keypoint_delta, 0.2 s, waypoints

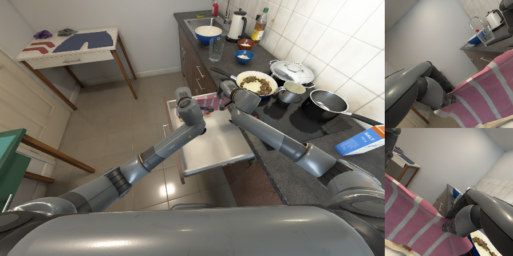R 144 463 534, -12 88 46, -21 -47 85, 0, tips 16 38 125, 24 51 125, 6 51 125, -13 47 121. L -38 458 488, -12 88 47, 22 48 -85, 0, tips 17 -38 124, 24 -51 125, 6 -50 125, -13 -48 121. Base. Head -2 55. Camera 1489, 0 82 57, 100 0 0

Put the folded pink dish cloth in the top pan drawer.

R496519528502506485499504493t504525490i499485494m500494497r500500500 L496519524501504491500506492t503477490i499516493m500507496r500501500 B500500500
